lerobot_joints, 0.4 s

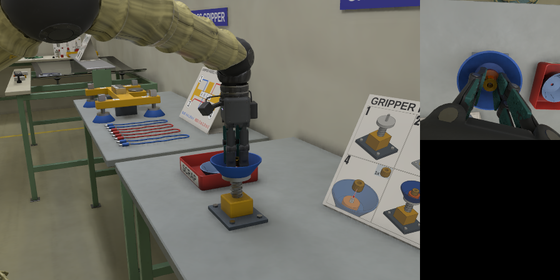R joints 119 32 59 96 -66 -74 -124, 781 -109 147, 1 1 -100, 3 100 1, 25. Torso joints 590. Camera 585 -1044 458, 14 95 -27, 99 -15 -3
{"j1.pos": 119.1, "j2.pos": 31.7, "j3.pos": 59.0, "j4.pos": 95.9, "j5.pos": -66.3, "j6.pos": -73.7, "j7.pos": -124.1, "grip.pos": 22, "t1.pos": 590.2}

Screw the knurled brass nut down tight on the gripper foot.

{"j1.pos": 123.3, "j2.pos": 29.1, "j3.pos": 52.4, "j4.pos": 95.8, "j5.pos": -61.5, "j6.pos": -69.4, "j7.pos": -76.6, "grip.pos": 19, "t1.pos": 590.6}
